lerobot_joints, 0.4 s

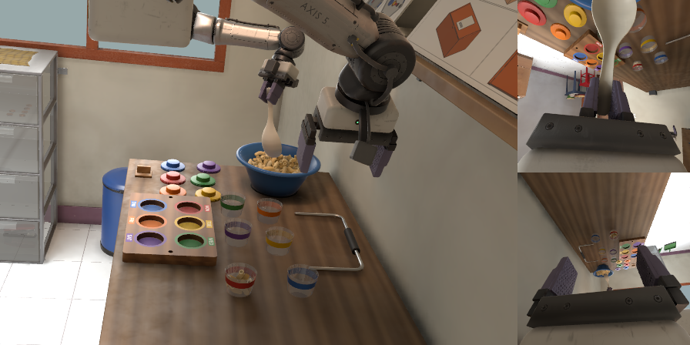R joints 46 114 -70 123 113 -60 -84, 255 -506 472, 2 31 -95, -100 7 0, 94. L joints 19 51 -27 95 85 -103 58, 393 351 302, -39 -41 -83, 57 -81 13, 18. Torso joints 629. Base. Camera -78 -1245 775, 26 88 -39, 96 -23 13
{"right_j1.pos": 46.0, "right_j2.pos": 113.5, "right_j3.pos": -69.8, "right_j4.pos": 122.9, "right_j5.pos": 112.9, "right_j6.pos": -60.3, "right_j7.pos": -83.6, "right_grip.pos": 100, "left_j1.pos": 19.1, "left_j2.pos": 50.8, "left_j3.pos": -27.5, "left_j4.pos": 95.2, "left_j5.pos": 85.3, "left_j6.pos": -102.8, "left_j7.pos": 57.6, "left_grip.pos": 19, "t1.pos": 629.1, "forward.pos": 0.0, "left.pos": 0.0, "turn_left.pos": 0.0}

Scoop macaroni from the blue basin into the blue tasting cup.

{"right_j1.pos": 46.0, "right_j2.pos": 113.5, "right_j3.pos": -69.9, "right_j4.pos": 122.9, "right_j5.pos": 112.9, "right_j6.pos": -60.3, "right_j7.pos": -83.7, "right_grip.pos": 100, "left_j1.pos": 27.6, "left_j2.pos": 51.4, "left_j3.pos": -36.9, "left_j4.pos": 89.2, "left_j5.pos": 86.5, "left_j6.pos": -103.9, "left_j7.pos": 63.0, "left_grip.pos": 0, "t1.pos": 629.3, "forward.pos": 0.0, "left.pos": 0.0, "turn_left.pos": 0.0}
